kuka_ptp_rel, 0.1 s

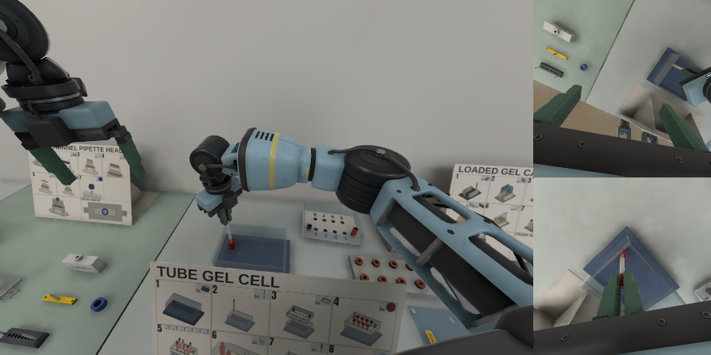R joints 108 2 -91 73 -90 90 -153, 507 44 1004, 1 -1 -100, 69 -72 1, 7. L joints 123 42 -74 95 -76 115 -123, 470 239 1213, 0 0 -100, 0 -100 0, 110. Torso joints 471. Base. Camera 156 -15 1405, 79 -13 -60, -17 -99 0

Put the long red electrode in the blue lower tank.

R: PTP_REL {A1 0.16, A2 -0.37, A3 -0.16, A4 -0.42, A5 0.04, A6 0.40, A7 -0.05}
R: GRIP(29.8)
